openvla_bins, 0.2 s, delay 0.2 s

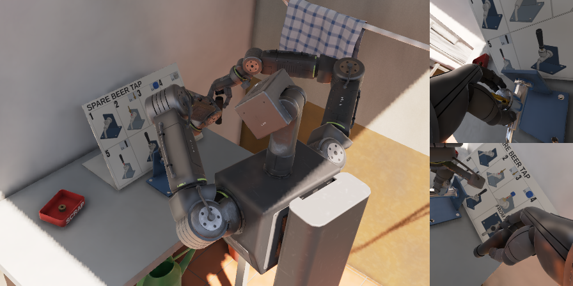R 15 -131 1688, -7 80 60, -97 -19 14, 20, tips 13 22 104, 21 56 105, 4 55 105, -9 36 47, -19 35 43. L -134 37 1618, -7 79 61, 98 -4 17, 41, tips 12 -12 105, 20 -66 105, 5 -65 105, -8 -34 55, -18 -33 50. Base. Camera 1130, 6 -80 -60

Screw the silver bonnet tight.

128 128 128 128 128 128 17 128 128 128 128 128 128 128 128 128 128 128 128 128 128 128 128 128 128 127 130 128 111 128 125 128 128 131 128 129 130 128 128 128 128 128 128 128 128 128 128
